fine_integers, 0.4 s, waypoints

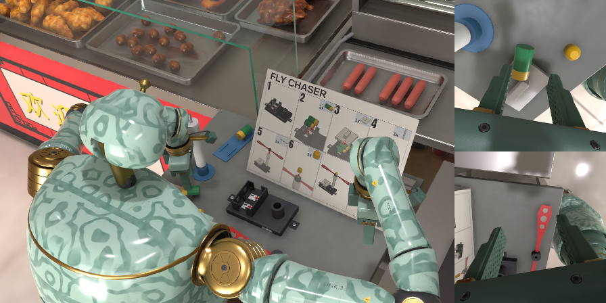R 362 -377 1030, 0 0 -100, -94 -34 0, 60. L 375 141 885, 0 -1 -100, -86 -51 0, 42. Base. Camera -341 -650 2062, 52 46 -72, 55 -82 -13
36187,-37747,103017,-25713,18016,-40,6012,37517,14101,88470,27245,-15454,162,4157,0,0,0

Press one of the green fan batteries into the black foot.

36209,-37795,102985,-25720,18023,-42,6012,37543,14732,86783,27378,-15215,157,4157,0,-17,3
